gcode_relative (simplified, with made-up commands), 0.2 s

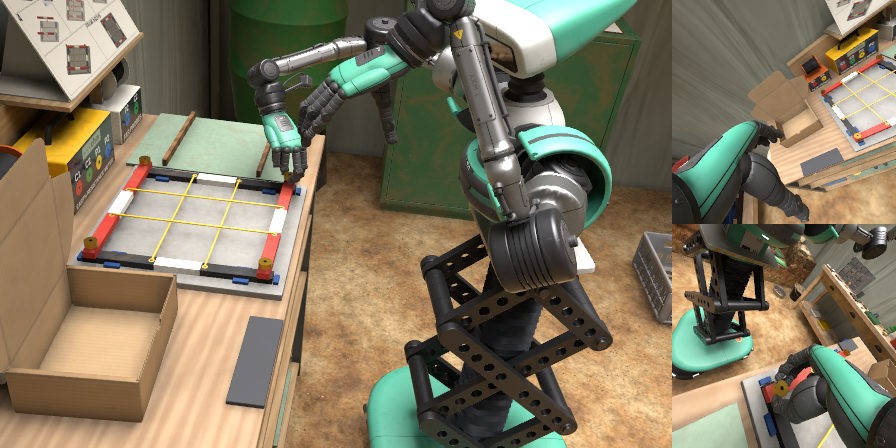R 476 -166 922, 0 0 -100, -53 85 0, 20, tips 15 29 124, 24 64 126, 6 64 125, -10 40 66, -21 39 59. L 413 323 1268, 0 0 -100, -100 0 0, 96, tips 15 12 123, 21 -106 124, 4 -106 125, -13 -107 122, -28 -104 102. Base. Camera 519 1203 1701, -10 -83 -55, -99 6 9

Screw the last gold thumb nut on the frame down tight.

T1 G91 G1 X-0.5 Y-0.2 Z-0.3 A-0.1 B0.0 C-20.4 S2.4
T1 M100 (thumb) 1.6 17.4 -6.9
T1 M100 (index) -1.9 -9.0 -3.8
T1 M100 (middle) -1.0 -5.5 -3.9
T1 M100 (ring) 0.0 0.0 -3.2
T1 M100 (little) -0.6 0.8 -1.8
